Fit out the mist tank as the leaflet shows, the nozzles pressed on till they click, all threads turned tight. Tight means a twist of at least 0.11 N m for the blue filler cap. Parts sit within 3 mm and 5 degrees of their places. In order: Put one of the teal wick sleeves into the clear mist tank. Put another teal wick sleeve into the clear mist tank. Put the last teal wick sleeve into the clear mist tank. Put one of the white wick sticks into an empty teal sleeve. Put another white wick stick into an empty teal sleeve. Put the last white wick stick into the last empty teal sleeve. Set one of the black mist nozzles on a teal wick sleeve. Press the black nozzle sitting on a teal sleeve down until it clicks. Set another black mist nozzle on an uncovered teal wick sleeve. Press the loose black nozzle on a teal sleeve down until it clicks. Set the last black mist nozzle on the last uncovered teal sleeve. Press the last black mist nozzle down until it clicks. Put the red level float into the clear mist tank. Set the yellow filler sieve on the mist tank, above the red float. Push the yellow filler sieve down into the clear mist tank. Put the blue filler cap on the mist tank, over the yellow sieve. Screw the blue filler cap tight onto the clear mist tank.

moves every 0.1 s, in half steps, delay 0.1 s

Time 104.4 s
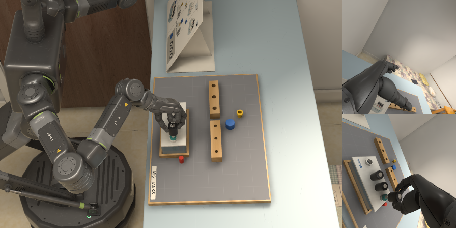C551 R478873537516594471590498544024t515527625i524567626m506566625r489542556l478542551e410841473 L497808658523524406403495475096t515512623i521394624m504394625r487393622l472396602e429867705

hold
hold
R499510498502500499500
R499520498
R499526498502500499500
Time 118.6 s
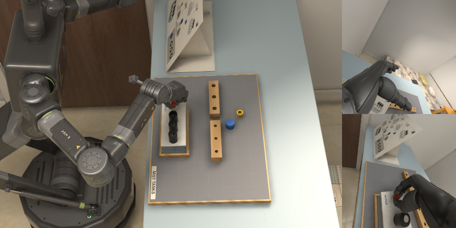C551 R479885572500600507558494581009t515534624i524556626m506559625r490543556l478541551e424849483 L497808658523524406403495475096t515512623i521394624m504394625r487393622l472396602e429867705

Rt500498500i500502500m500502500
Rt500498500i500503500m500503500
Rt500496500i500504500m500504500
Rt500497500i500506500r500499502l500499502
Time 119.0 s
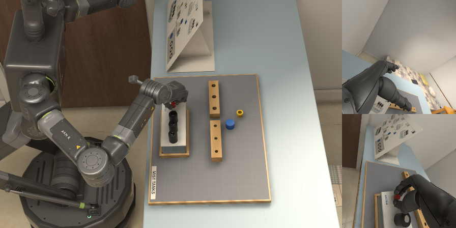C551 R478885572500600507558494581013t515531624i524558626m506561625r490543556l478541551e424849483 L497808658523524406403495475096t515512623i521394624m504394625r487393622l472396602e429867705

Rt500499500m500502500r500496503l500499504
Rr500499505l500499503
Rm500501500r500499503l501499505
Rr500501505l501499504
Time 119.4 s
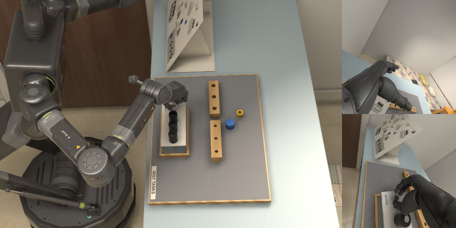C551 R478885572500600507558494581020t515529624i524564626m506564625r490540559l478540554e424849483 L497808658523524406403495475096t515512623i521394624m504394625r487393622l472396602e429867705

Rr500499505l501499504
Rr500499505l500500502
Rr500500502l500500501
Rr500500501
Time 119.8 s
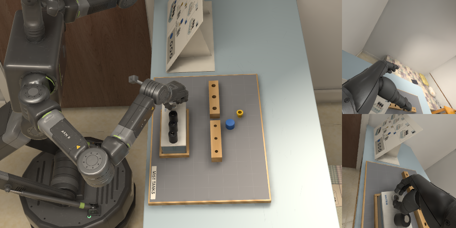C551 R478885572500600507558494581020t515529624i524564626m506565625r490540565l479539559e424849483 L497808658523524406403495475096t515512623i521394624m504394625r487393622l472396602e429867705

R500488500
R500468500
R510458500499500498500t500494500i500506500m500506500
R531462501495502497500t500493500i500508500m500507500
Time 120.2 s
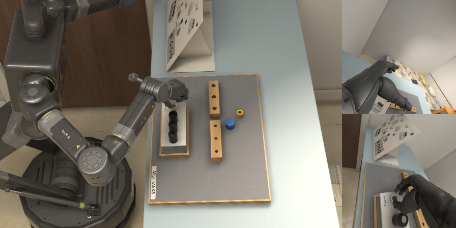C551 R479881572500600507558494581020t515529624i524564626m506565625r490540566l478539559e424848483 L497808658523524406403495475096t515512623i521394624m504394625r487393622l472396602e429867705

R558476500492504493500e533480530
R582490502490504490500
R596504499488506491500
R601512500488506491500
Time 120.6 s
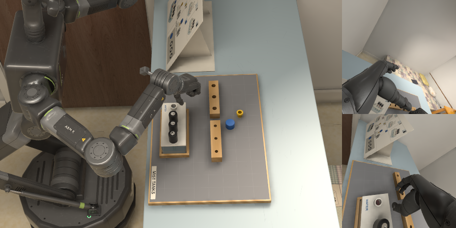C551 R493878572504600501560496580034t514523624i524572626m506571625r490540566l478539559e430845489 L497808658523524406403495475096t515512623i521394624m504394625r487393622l472396602e429867705

R601518500490504490500
R598524499490504490500
R598528499490504490500e538502562
R598530499490504490500
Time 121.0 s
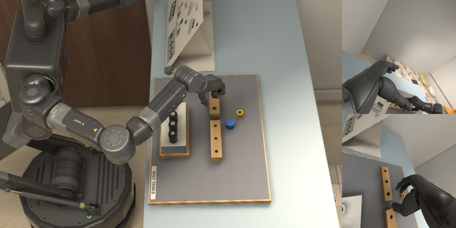C551 R514882572510599494563499578034t514522624i524572626m506571625r490540566l478539559e439846501 L497808658523524406403495475096t515512623i521394624m504394625r487393622l472396602e429867705

R593532499491504489500
R583540499491504492500
R564538498495504494500
R541532501
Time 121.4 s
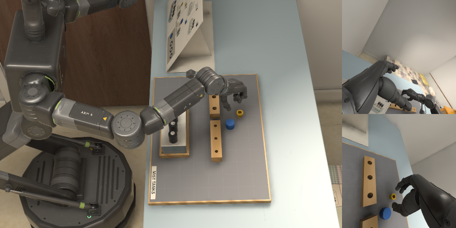C551 R533889572514598487565501576034t514522624i524572626m506571625r490540566l478539559e446847515 L497808658523524406403495475096t515512623i521394624m504394625r487393622l472396602e429867705

R522524498
hold
R500500497499500498500
R497498500
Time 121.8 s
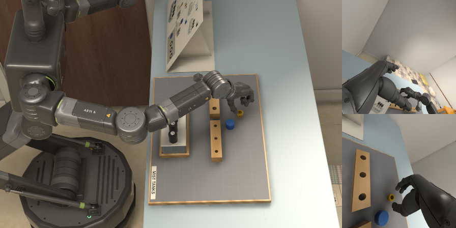C551 R537893573515598487565500576034t514522624i524572626m506571625r490540566l478539559e448850521 L497808658523524406403495475096t515512623i521394624m504394625r487393622l472396602e429867705

hold
R497500500
R496512498
R496526498
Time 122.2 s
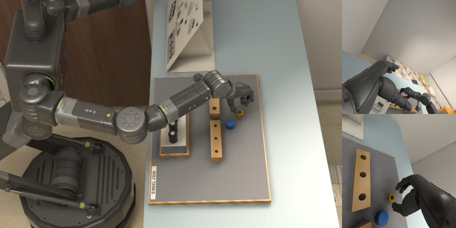C551 R538894573516598486565500576034t514522624i524572626m506571625r490540566l478539559e448850521 L497808658523524406403495475096t515512623i521394624m504394625r487393622l472396602e429867705

R496534498
R499528498
R497516500
R497504500
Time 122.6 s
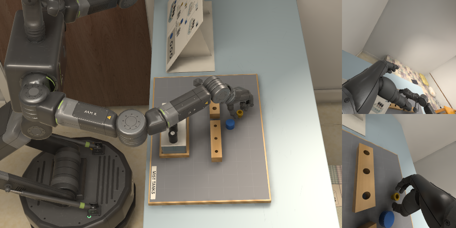C551 R537900572515598486565500576034t514522624i524572626m506571625r490540566l478539559e448853521 L497808658523524406403495475096t515512623i521394624m504394625r487393622l472396602e429867705

hold
Rt501503500i500496500m500497500
Rt501505500i500494500m500495500
Ri500494500
Rt500504500i500494500m500495500
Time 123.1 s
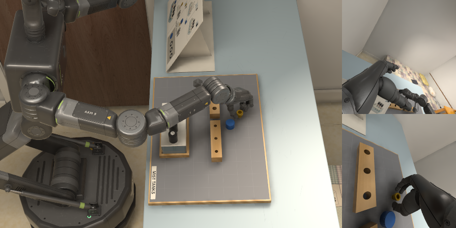C551 R537901573515598486565500576029t515525624i524569626m506569625r490540566l478539559e448854521 L497808658523524406403495475096t515512623i521394624m504394625r487393622l472396602e429867705

Rt500503500i500494500m500495500
Rt500503500i500494500m500495500
Rt500504500i500493500m500495500
Rt500499500i499499499m500495500
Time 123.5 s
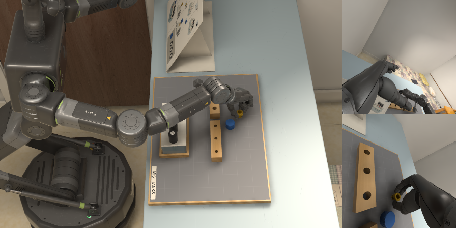C551 R537901573515598486565500576019t515529624i524562626m506563625r490540566l478539559e448854521 L497808658523524406403495475096t515512623i521394624m504394625r487393622l472396602e429867705

Rm500495500
Rt500505499i499495499m500499499
Rt501512498i499493499m500499499r500500498l501500498
Rt500510498i500494499m500500499r500500497
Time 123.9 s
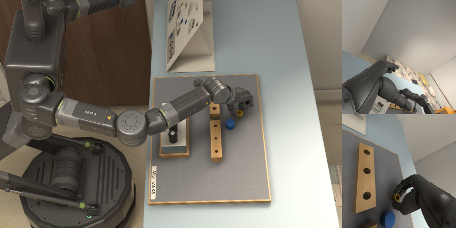C551 R537901573516598486565500576018t515527625i524561625m506559626r490540566l478539559e448854521 L497808658523524406403495475096t515512623i521394624m504394625r487393622l472396602e429867705

Rt501509498m500498499l501500497
Rt501509498i499494498r500500497
Rt502509498m500497498r500500497l500500498
Ri498493498l500500498
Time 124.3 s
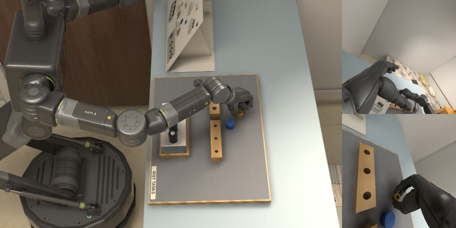C551 R537901573516598486565500576016t514529624i525560626m506561625r490540563l479539556e448854521 L497808658523524406403495475096t515512623i521394624m504394625r487393622l472396602e429867705

Rr500500497l500500498
Rt502510497l500501498
R499492498m500497499r500501497l500501498
R499480498l500501498
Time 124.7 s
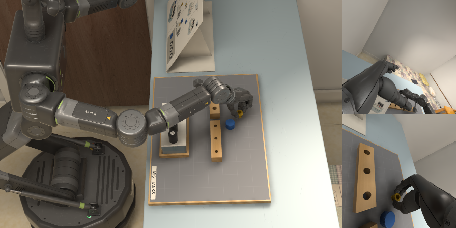C551 R537901573515598486565500576016t515529625i524560626m506560625r491540559l479540554e448854521 L497808658523524406403495475096t515512623i521394624m504394625r487393622l472396602e429867705

R486468498500498500500i499492497l500501498e497482487
R464460500500494500500t502511497r499501499e487478464
R440456498500490500500l500501499
R418454498502488499500t503512497r499501499
